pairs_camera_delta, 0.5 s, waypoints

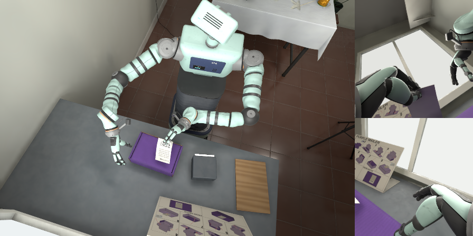R -239 172 928, 43 58 69, -21 81 -55, 79, tips 13 -7 104, 18 85 105, 4 85 105. L -55 112 933, -64 77 2, 6 2 100, 0, tips 13 -33 103, 18 -41 105, 3 -45 104. Base. Camera 1863, 6 -44 -90

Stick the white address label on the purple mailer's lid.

R: position x=+0 y=-1 z=+0 rotation rx=+0.0 ry=+0.1 rz=-0.1 grip=-1 thumb thumb_x=+0 thumb_y=+0 thumb_z=+0 index index_x=+0 index_y=+0 index_z=+0 middle middle_x=+0 middle_y=+0 middle_z=+0 | L: position x=-57 y=-4 z=+0 rotation rx=-0.2 ry=+1.8 rz=+3.5 thumb thumb_x=+2 thumb_y=-9 thumb_z=-3 index index_x=-2 index_y=+8 index_z=-4 middle middle_x=+0 middle_y=+4 middle_z=-2 | base forward=+0 left=+0 turn_left=+0.0
